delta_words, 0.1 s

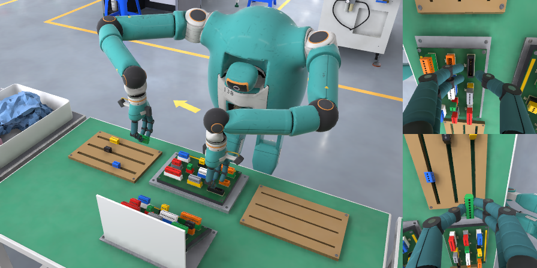R -194 777 1064, 3 100 5, 45 -5 89, 9, tips 0 -14 145, 12 13 146, -12 13 147. L 58 803 866, 4 100 6, -48 7 -87, 20, tips 0 18 144, 12 -19 146, -12 -18 147. Base. Camera 880, 1 58 81, 100 -2 0

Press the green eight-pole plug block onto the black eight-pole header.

R right 42 down 1 near 33 tipaway 0 close 9t500515493i500487495m500486494 L right 18 up 34 near 1 tipaway 0 open 5t500503501i500499500m500497500
